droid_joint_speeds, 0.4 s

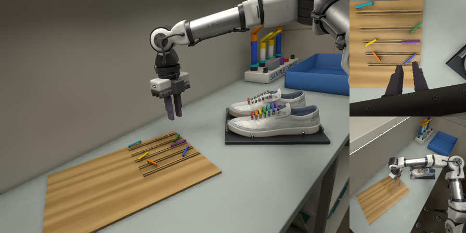R joints 62 108 -95 99 -73 81 40, 747 -103 941, 1 1 -100, -8 -100 -1, 19. Torso joints 614. Base. Camera 261 297 1212, 71 -58 -40, -67 -72 -14

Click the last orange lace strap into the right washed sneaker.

[-0.45, -0.13, -0.14, 0.00, -0.16, -0.11, -0.03, 0.82, 0.000, 0.000, 0.000, 0.000]
